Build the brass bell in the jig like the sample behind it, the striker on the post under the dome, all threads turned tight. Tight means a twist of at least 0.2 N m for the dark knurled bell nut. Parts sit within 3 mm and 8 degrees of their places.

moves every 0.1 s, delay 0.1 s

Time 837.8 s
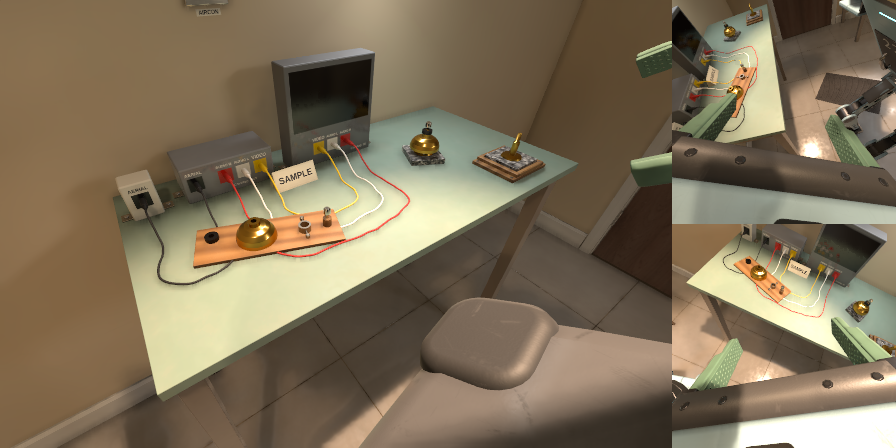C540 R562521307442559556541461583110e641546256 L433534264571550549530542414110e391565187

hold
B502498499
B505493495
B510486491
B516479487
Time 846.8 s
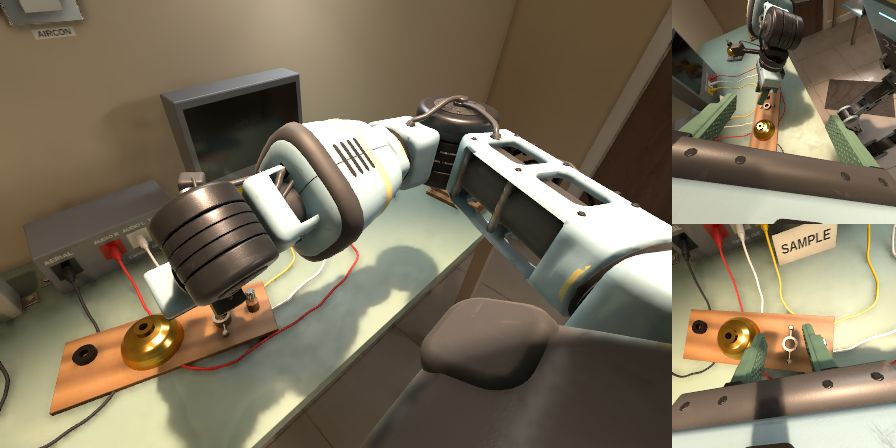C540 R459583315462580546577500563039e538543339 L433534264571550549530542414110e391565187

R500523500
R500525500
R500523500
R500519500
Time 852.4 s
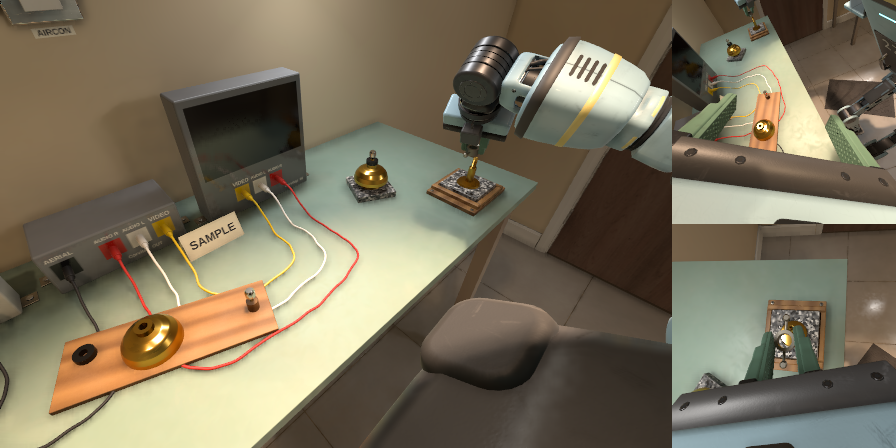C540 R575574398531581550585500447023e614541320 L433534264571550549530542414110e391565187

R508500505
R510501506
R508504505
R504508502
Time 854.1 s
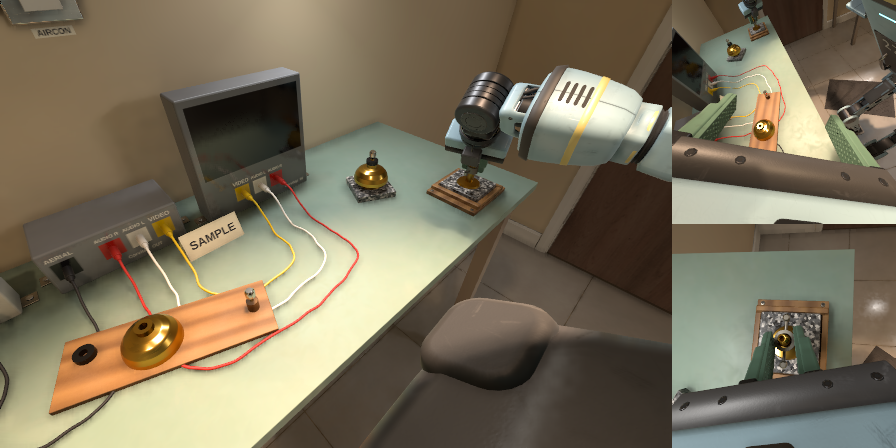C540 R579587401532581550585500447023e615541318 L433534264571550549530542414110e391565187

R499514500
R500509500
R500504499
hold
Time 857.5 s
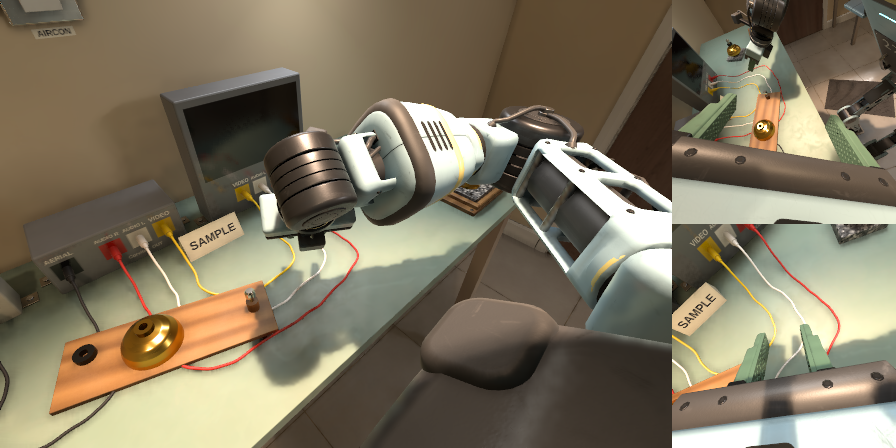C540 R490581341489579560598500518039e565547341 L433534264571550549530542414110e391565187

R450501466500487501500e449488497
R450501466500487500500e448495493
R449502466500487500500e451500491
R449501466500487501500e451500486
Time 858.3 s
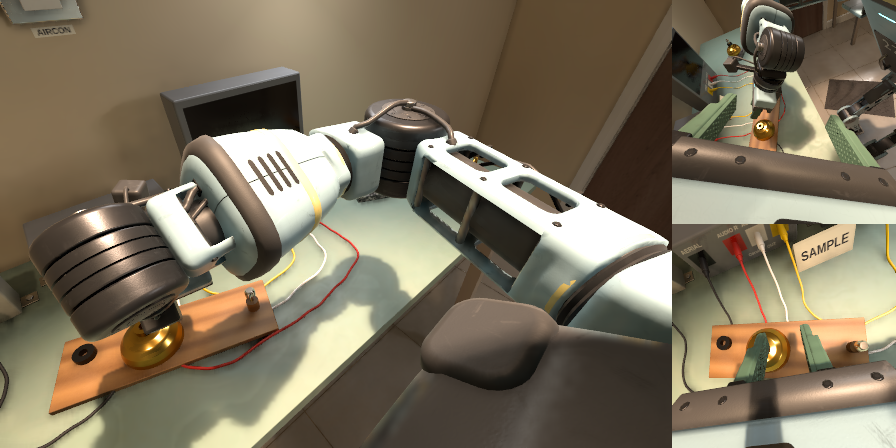C540 R444582310465578552583500556039e522542333 L433534264571550549530541414110e391565187

R484500489
R494500496500498500500
hold
hold
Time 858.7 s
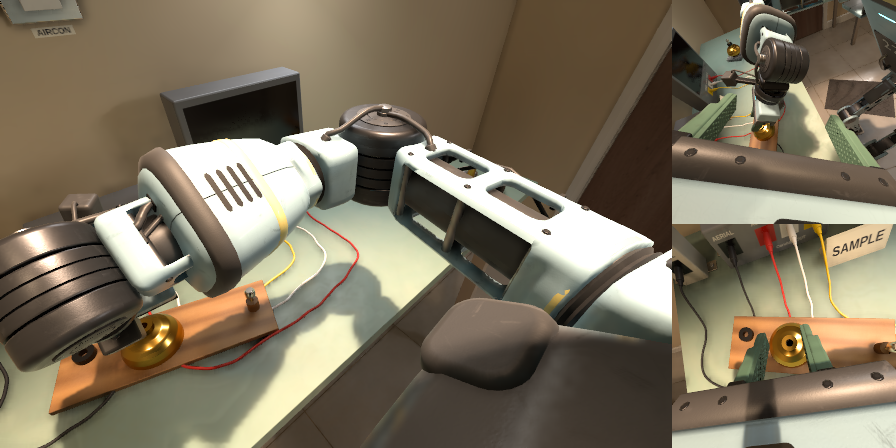C540 R437582305462578550580500561039e515542330 L433534264571550549530542414110e391565187

hold
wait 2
R501500501
hold
hold
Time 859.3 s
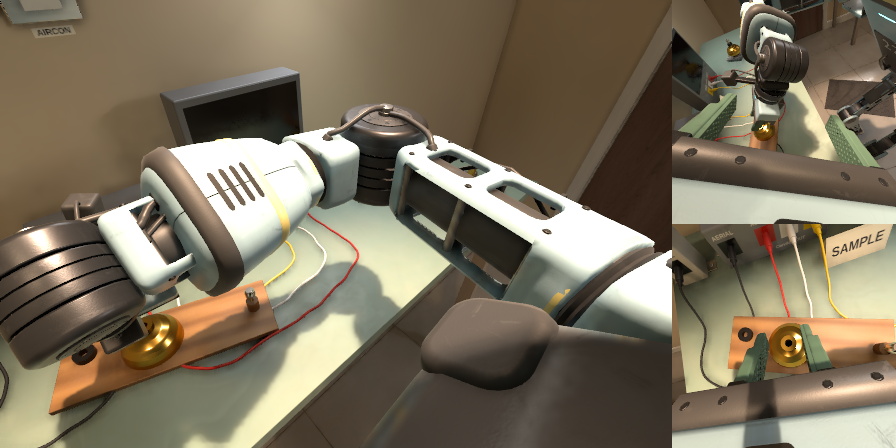C540 R437582306462578550580500561039e515542330 L433534264571550549530542414110e391565187

hold
R500501500
R500504500
R500509500
R500514500
R500516500
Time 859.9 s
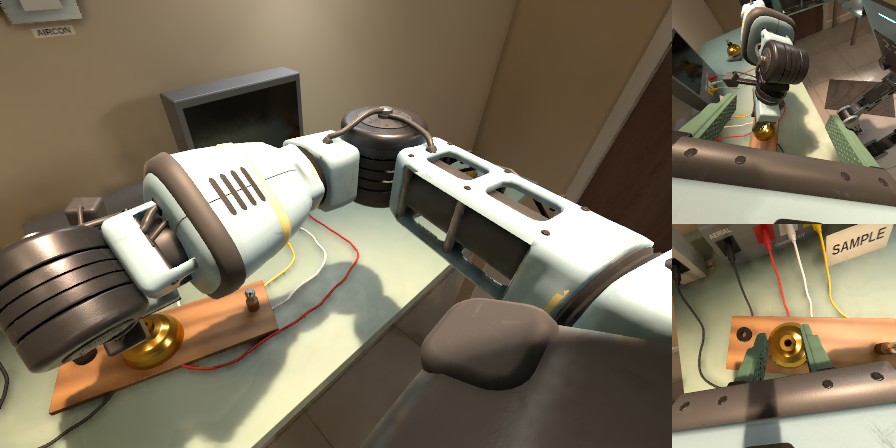C540 R437584306462578550580500561039e515543330 L433534264571550549530542414110e391565187

R500516500
R500510500
R500506500
hold
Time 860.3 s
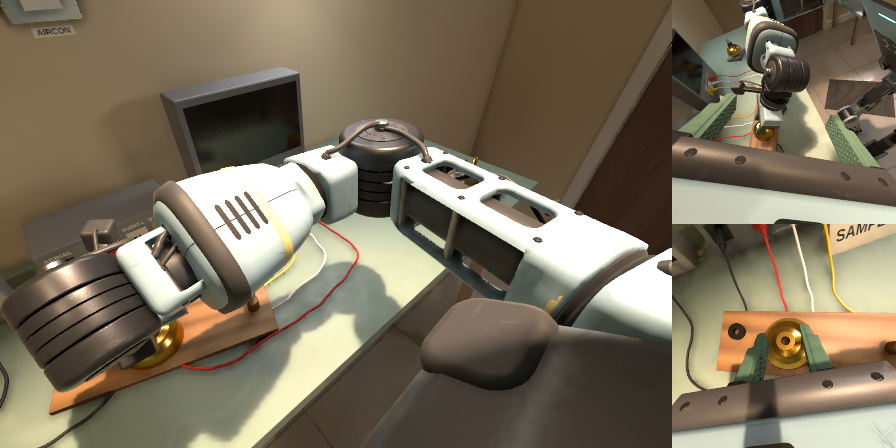C540 R437590306462578550580500561039e515547330 L433534264571550549530541414110e391565187

hold
R500500500500500500461
hold
hold
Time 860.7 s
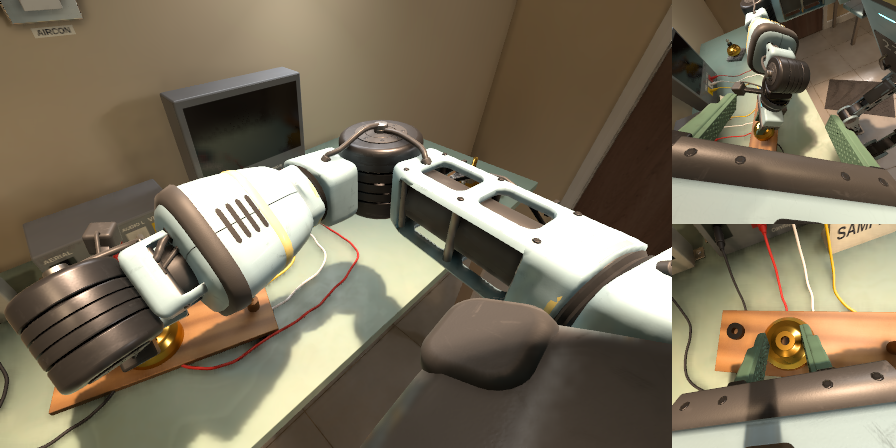C540 R437591306462578550580500561039e515547330 L433534264571550549530542414110e391565187

hold
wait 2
R500495500
R500488500
R502475502
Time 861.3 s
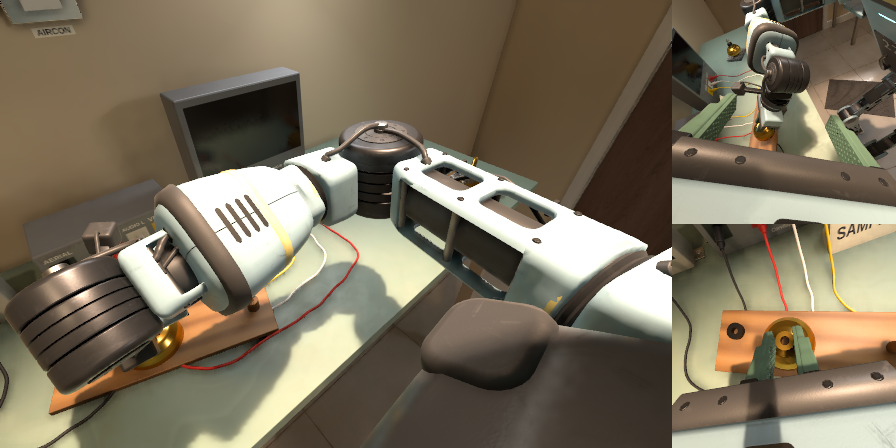C540 R437590306462578550580500561022e515547330 L433534264571550549530541414110e391565187

R507465505500501501500
R519459513500503501500
R532461522500505500500
R544469531501507499500e542477517
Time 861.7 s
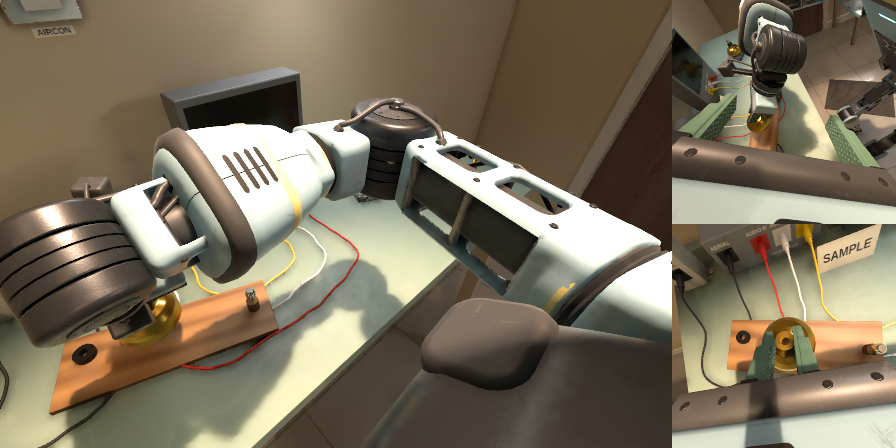C540 R441576308463578550581500559022e519540332 L433534264571550549530542414110e391565187

R550482535501508499500e552476517
R553491536500508500500e558487515
R553497536500508500500e560499512
R553500537500508499500e560504508
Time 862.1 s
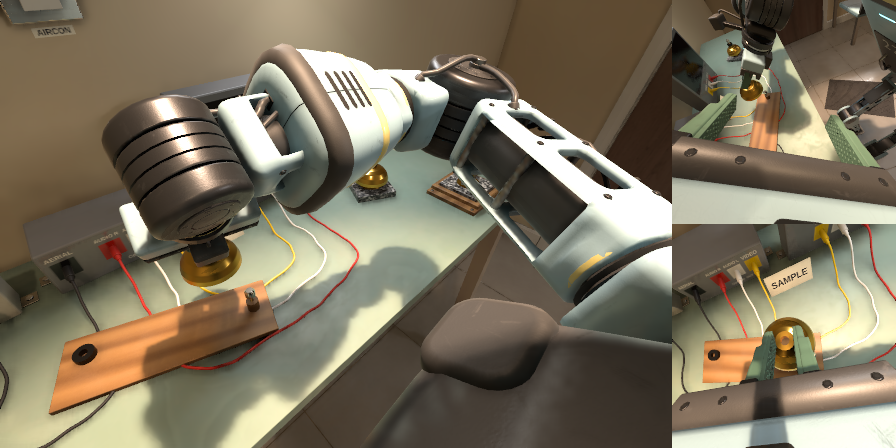C540 R462567323468578554587500550022e541532339 L433534264571550549530542414110e391565187

R552500537500508499500e562505503
R552500535500508500500e562506498
R553500536500508500500e562507492
R552500536500508500500e560508488
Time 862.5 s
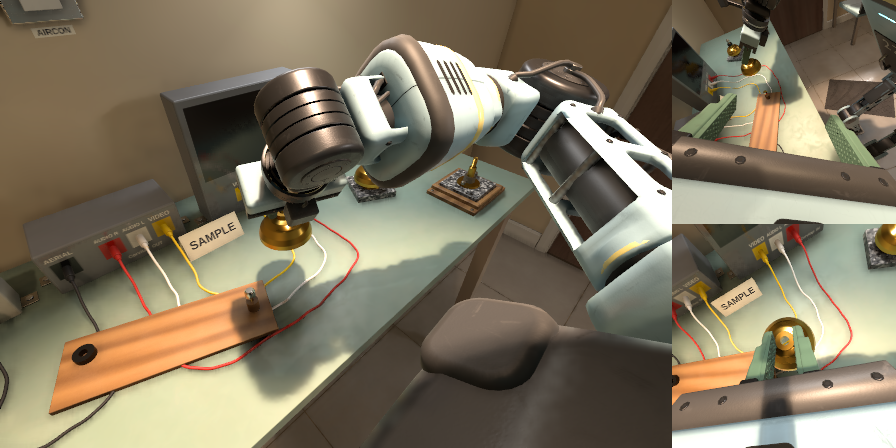C540 R486567339475578558592500539022e568534340 L433534264571550549530542414110e391565187

R552500535500508500500e557508483
R552500535500508499500e554508480
R553500536500507499500e550509476
R552499536501507500500
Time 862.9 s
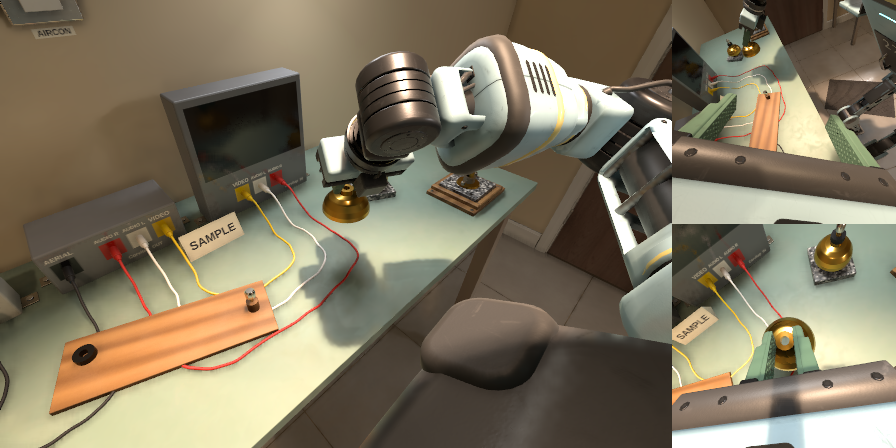C540 R509567354482578560596500528022e593538333 L433534264571550549530542414110e391565187

R553499536501508500500
R552499535500508500500
R552499536500508500500
R552500535500508500500
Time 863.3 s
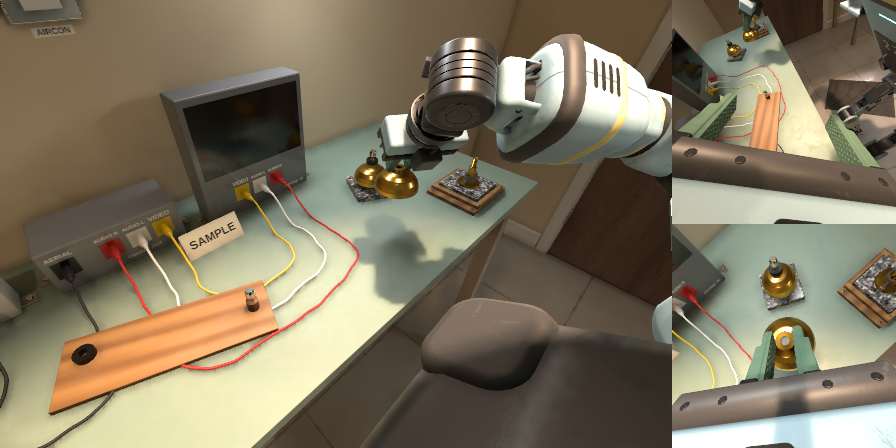C540 R532567370489578562599500517022e612541321 L433534264571550549530542414110e391565187

R552500535500508500500
R552499535501508500500
R552499535501508499500e512503487
R551499535500507499500e508504491
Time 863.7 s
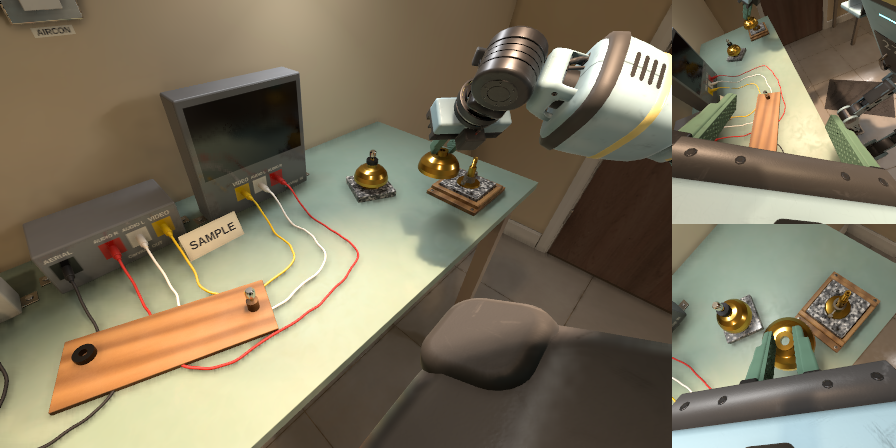C540 R556567386496578562600500505022e621541312 L433534264571550549530542414110e391565187

R547500532500507500500e505503494
R537502525501506500500
R524505516501504500500
R512511508
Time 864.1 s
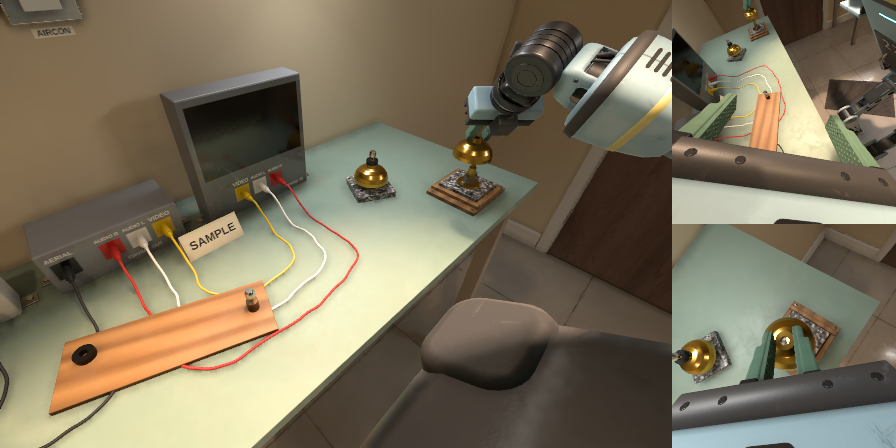C540 R576568399503578563600500495022e624543309 L433534264571550549530542414110e391565187

R503516502
R499513500
R499508499
R499504499
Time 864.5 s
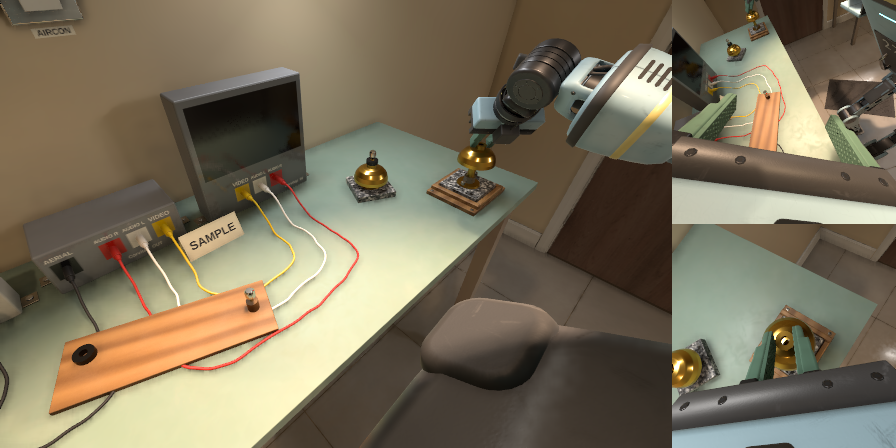C540 R579573401504578563600500493022e624543308 L433534264571550549530541414110e391565187

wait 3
R500499500
hold
R500499500
hold
hold
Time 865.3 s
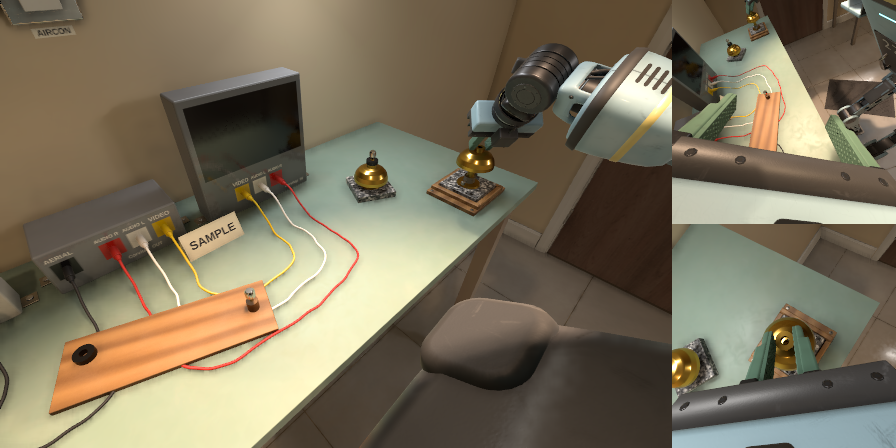C540 R579574401504578563600500494022e625543308 L433534264571550549530542414110e391565187

R499500499
R498500499
R499503499
R500506500
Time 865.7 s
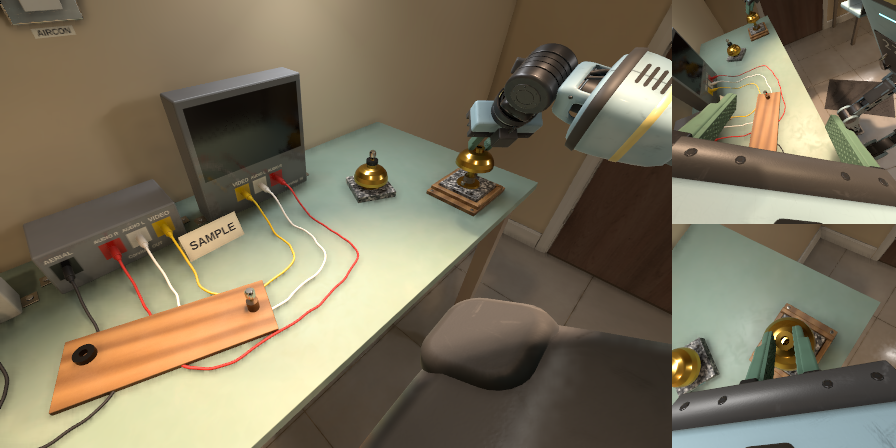C540 R578574401504578563600500494022e624543308 L433534264571550549530541414110e391565187

R500508500
R500508500
R500506500
R500503500
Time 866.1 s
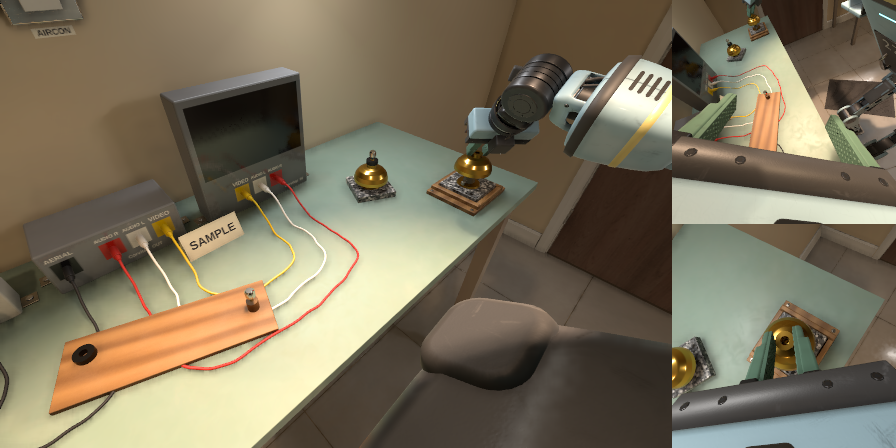C540 R579578401504578563600500493022e625543307 L433534264571550549530541414110e391565187

hold
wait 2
R500501499
R500504499
R500508500
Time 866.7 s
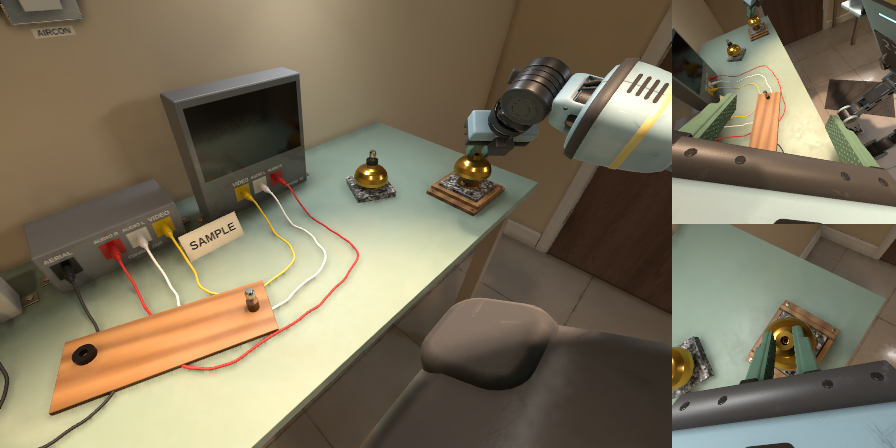C540 R579578401504578563600500493022e625543307 L433534264571550549530541414110e391565187

R500510500
R500508500
R500505499
hold
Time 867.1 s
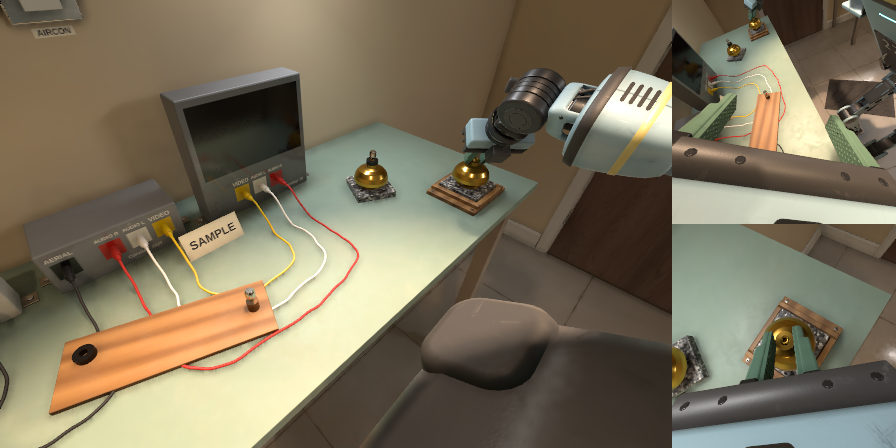C540 R579582401504578563600500493022e625543307 L433534264571550549530541414110e391565187

R500501500
hold
hold
R500499500500500500518
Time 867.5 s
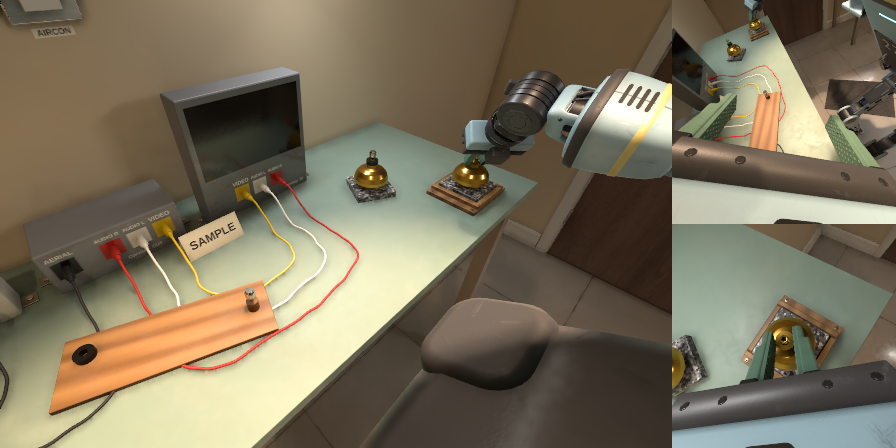C540 R579583401504578563600500493022e625542307 L433534264571550549530541414110e391565187

hold
hold
hold
R500499499
R500494497
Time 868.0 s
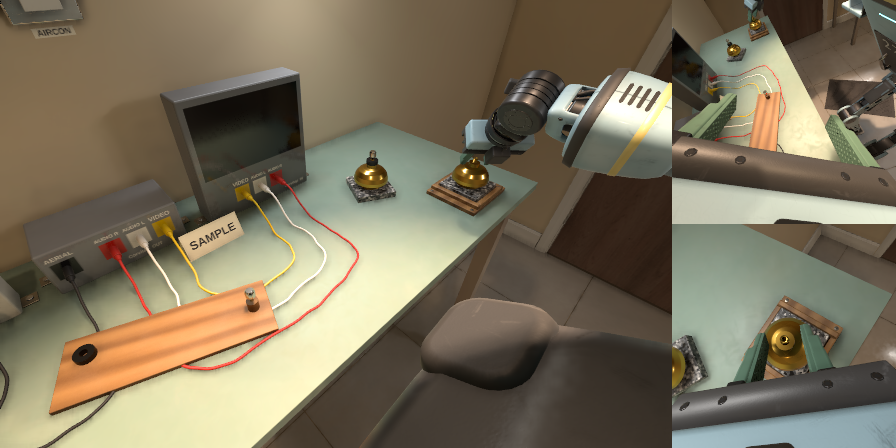C540 R579582401504578563600500493040e625542307 L433534264571550549530542414110e391565187

R499487495e501503499
R497482492e501504499
R493481490499501500500
R481488484497502500500
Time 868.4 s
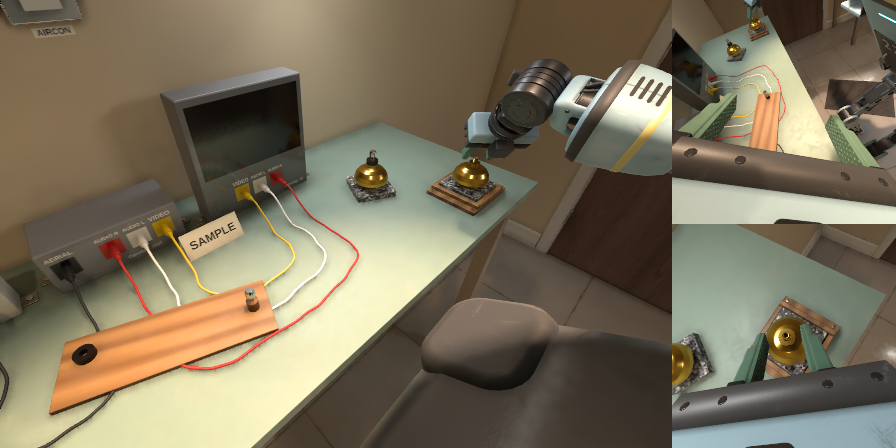C540 R578578399504578563600500494040e625543306 L433534264571550549530541414110e391565187

R466497478496502500500
R456501473495503500500
R451501470494504501500
R448501468493504501500
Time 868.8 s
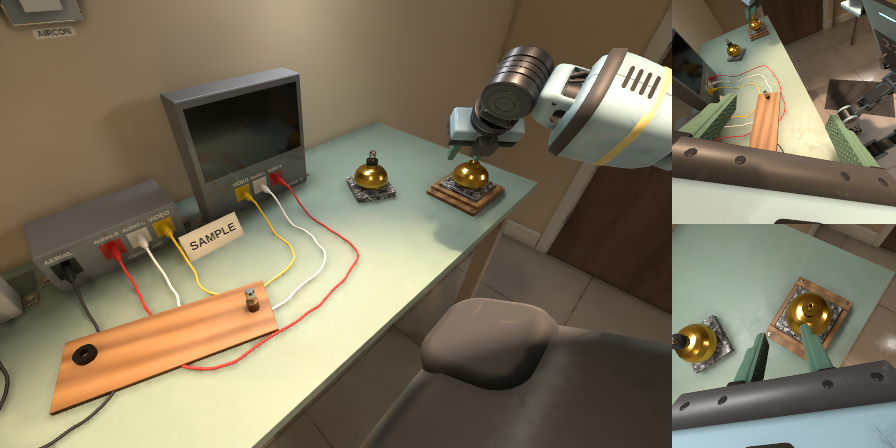C540 R565575390506581558600500490040e621542311 L433534264571550549530541414110e391565187

R449501468493504501500
R449502468493503501500
R448501468493503501500
R448501468493504501500e458495528 Le500500501
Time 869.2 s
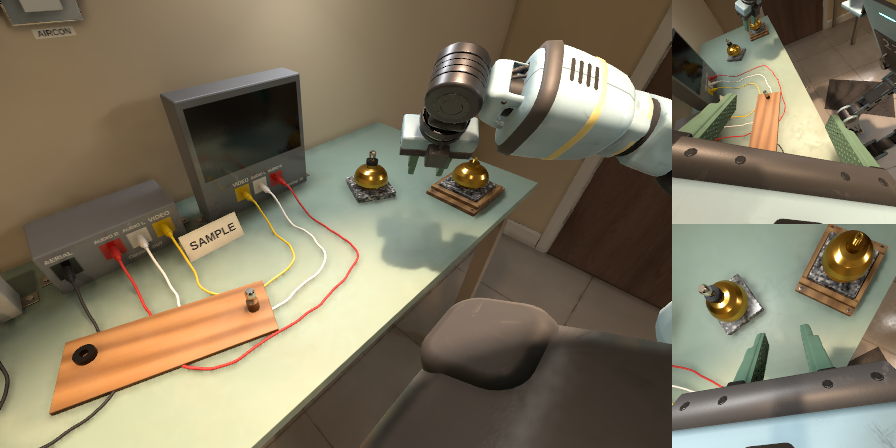C540 R542575376508587549599500485040e609541323 L433534264571550549530541414110e391565187

R449501468494504501503
R449500468494504501500
R448501468493504501500
R449502469493503502500e449496516
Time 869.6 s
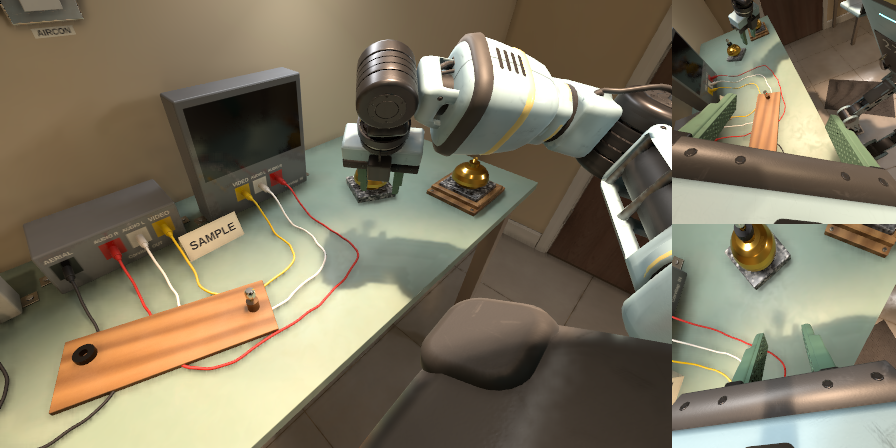C540 R519575361509591540598500479043e589539335 L433534264571550549530541414110e391565187

R448503468494503502500e447494512
R449508468494504502500e447493508
R448514467494504502500e449494505
R448519468494503502500e447498501
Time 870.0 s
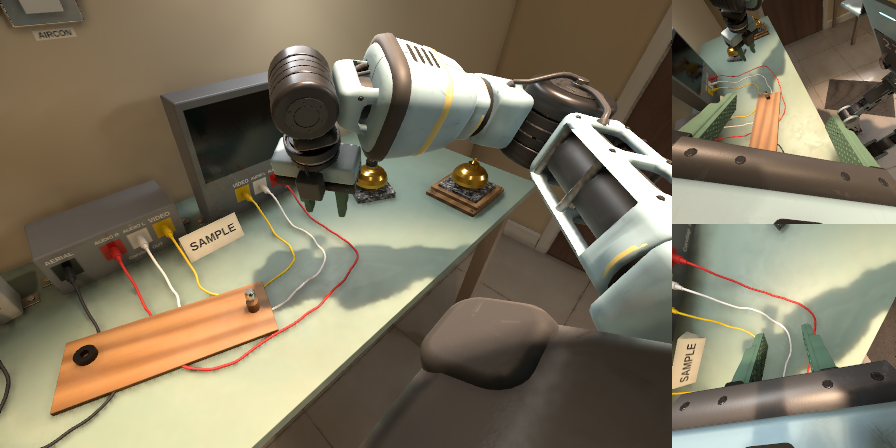C540 R496578348509595531596500473043e566537341 L433535264571550549530542414110e391566187

R449519469494503502500
R447517467493504503500
R448513468493504503500
R447506468494503503500e449504487
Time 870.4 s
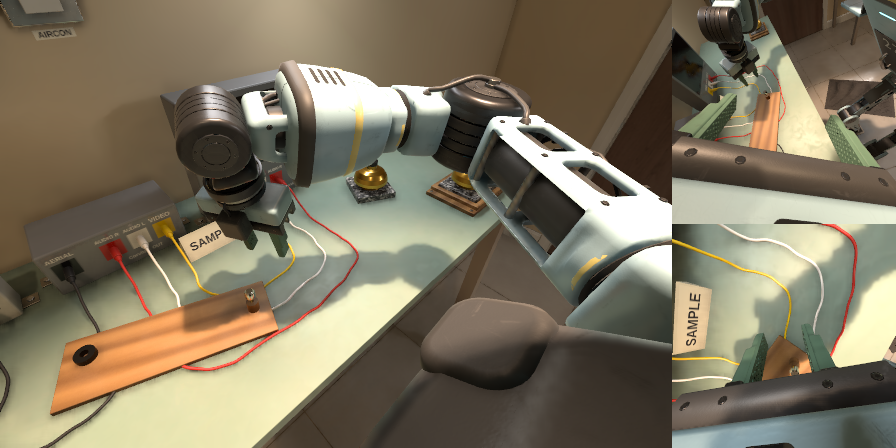C540 R473585333508597521595499468043e543538340 L433535264571550549530541414110e391566187

R448502468494503503500e452501484
R448500468494504503500e452500480
R448500468494504503500e452501476
R448500467494503503500e455502473
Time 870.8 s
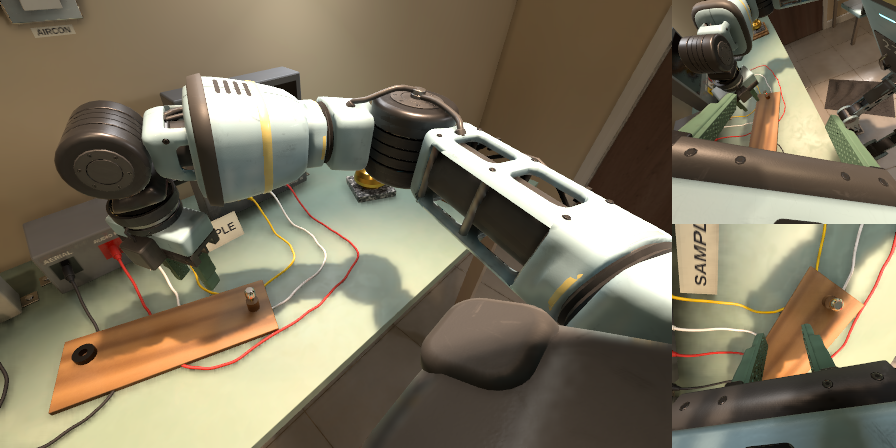C540 R449586319505599512593500462043e520539333 L433534264571550549530541414110e391565187

R448501468495503503500e456502469
R450501470495503503500e458502466
R455500472495503503500e463501466
R469500481497502502500
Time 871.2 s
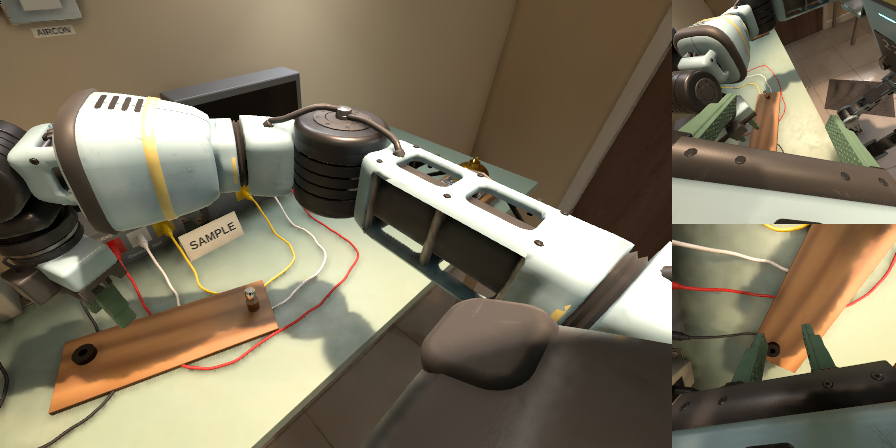C540 R427587305502600503591499458043e500540319 L433534264571550549530541414110e391565187

R484500491499501502500
R494499498
hold
R500500500499500500500
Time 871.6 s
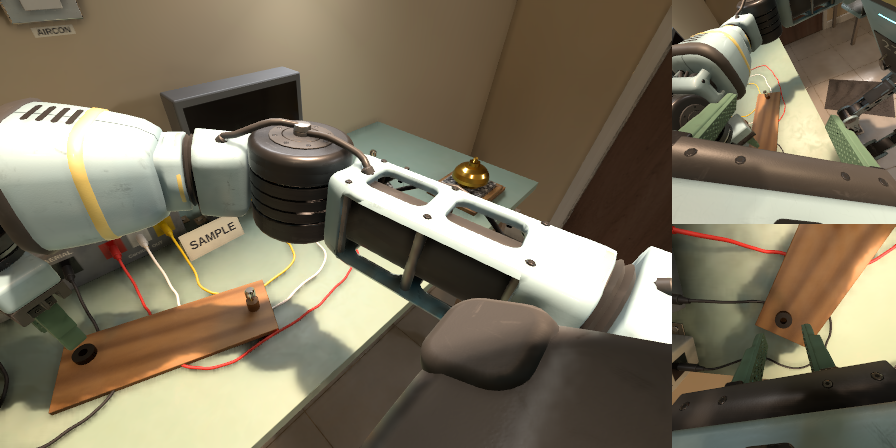C540 R418586300500600500590500456043e493540311 L433534264571550549530541414110e391565187

hold
R500500501500500500500
hold
R500502500
R500504500
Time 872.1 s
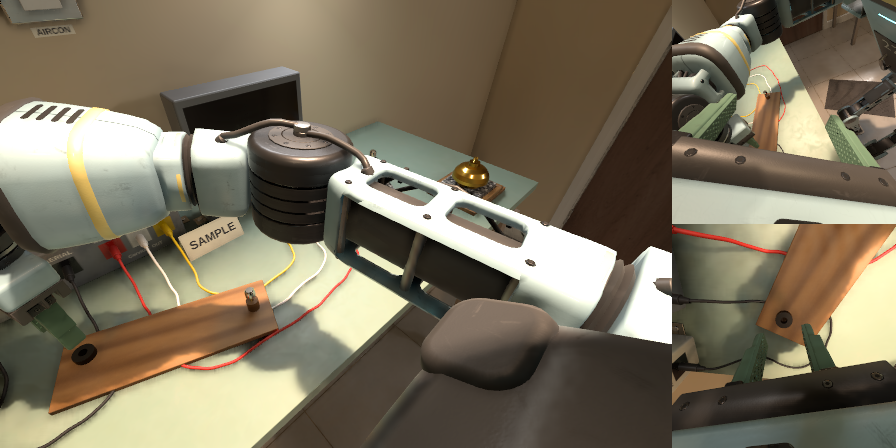C540 R418586300500600499590500456043e493540311 L433534264571550549530542414110e391565187

R500509500
R500514500
R500519500
R500521500
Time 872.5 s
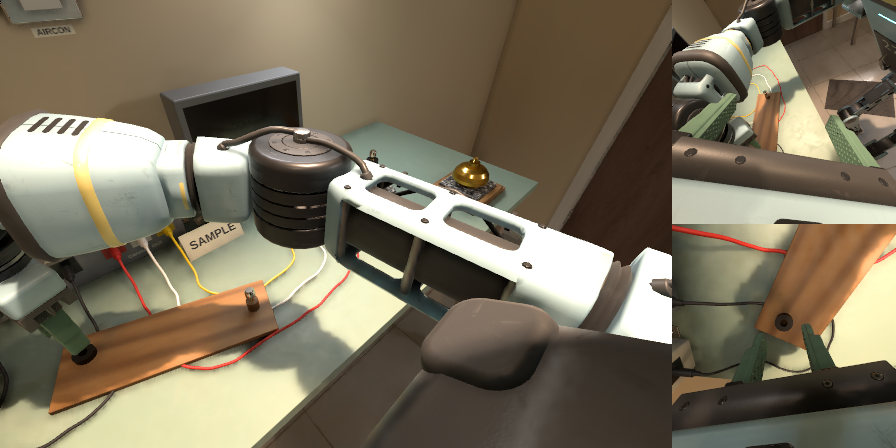C540 R418590300500600499590500456043e493542312 L433534264571550549530542414110e391565187

R500520500
R500516500
R500510500
R500505500
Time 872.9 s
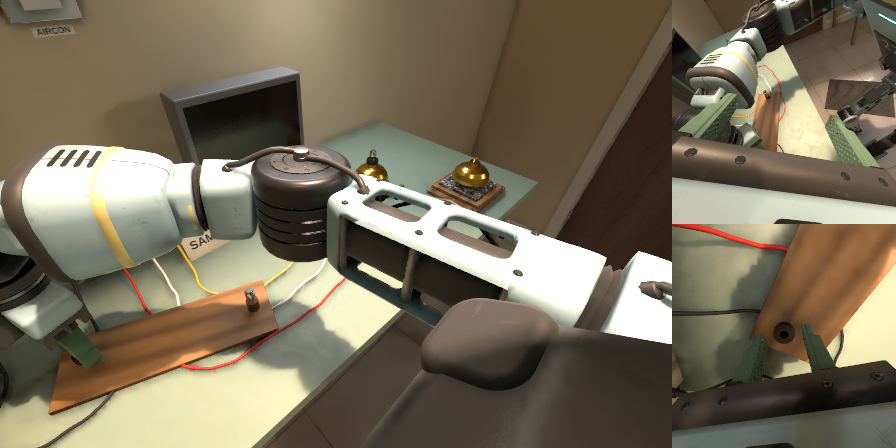C540 R418598300500600499590500456043e494547312 L433534264571550549530541414110e391565187

hold
hold
R500500500500500500460
R500500500500500500460
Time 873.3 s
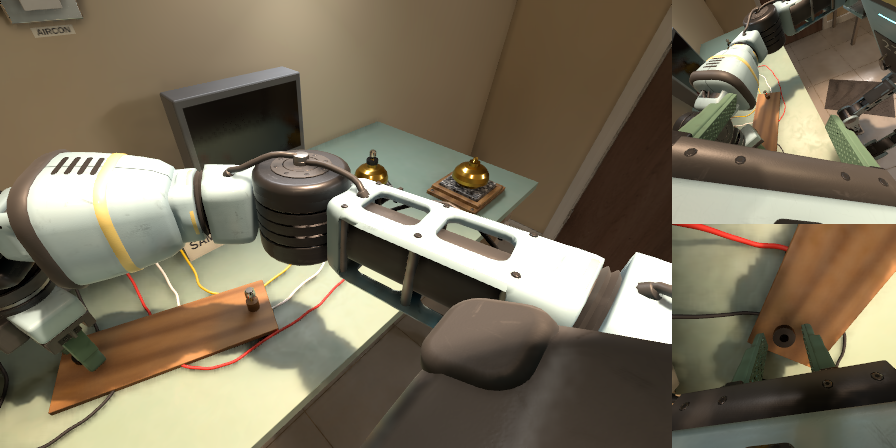C540 R418600300500600499590500456043e494547312 L433534264571550549530542414110e391565187

R500500500500500500460
hold
hold
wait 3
R500495500
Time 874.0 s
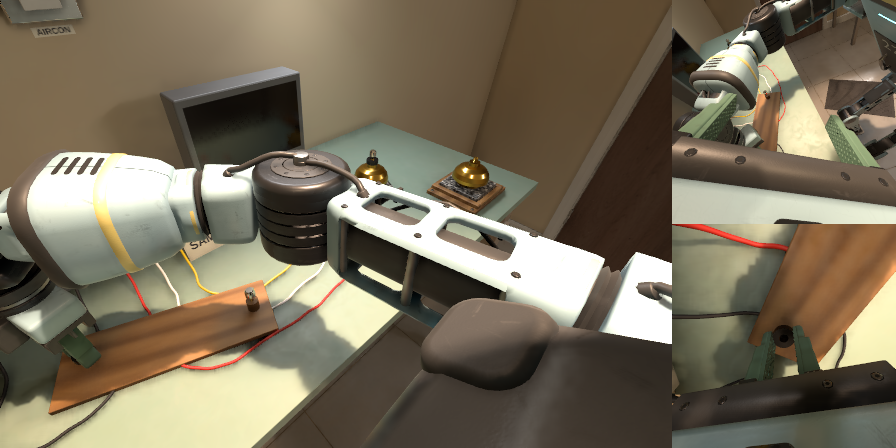C540 R418600300500600499590500456023e494547312 L433534264571550549530542414110e391565187

R500489500
R502477502
R506466504e506480506
R518459512500499500500e517476517
